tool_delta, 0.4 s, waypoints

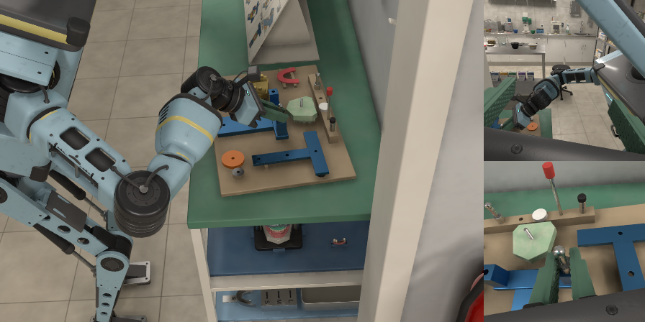R 30 907 1061, 79 58 21, 27 -1 -96, 14. L -181 541 1382, -12 7 -99, -97 18 13, 110. Camera 990, -4 70 71, 100 6 0

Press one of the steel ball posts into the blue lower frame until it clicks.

R498500501500500501511 L500500500
